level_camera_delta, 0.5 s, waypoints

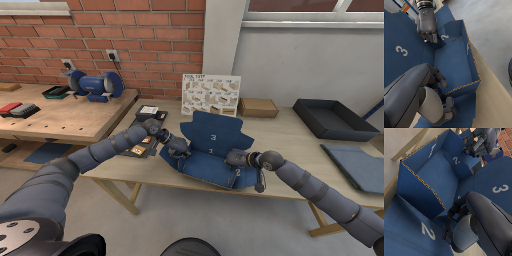R 202 579 352, 10 92 37, -94 -4 35, 0, tips 17 38 106, 19 51 108, 7 45 62, -10 43 56, -22 42 51. L -57 546 364, 0 100 0, -100 0 1, 11, tips 17 -28 106, 17 -66 108, 6 -43 74, -10 -40 66, -22 -40 60. Base. Head 11 43. Camera 616, 0 68 73, 100 0 0

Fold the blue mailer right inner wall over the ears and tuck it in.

R501506499499500500501t504521487i505479481m500500501r500499500l501500500 L500512500500499500493t500496500i501507500m499500500r499500500l500500500 B500500500
